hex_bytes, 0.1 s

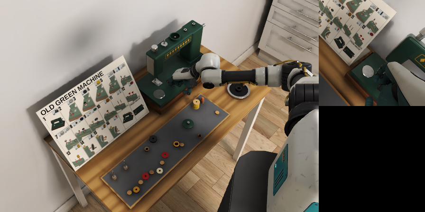R 88 1097 918, -6 100 -7, -87 -2 49, 21, tips 17 21 106, 17 71 107, 6 44 74, -10 40 66, -21 39 59. Base. Camera 1222, 0 80 61, 100 0 0

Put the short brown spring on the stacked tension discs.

89471A8748097E47F0C6B800800800800800800800800800800800800800800800800800800
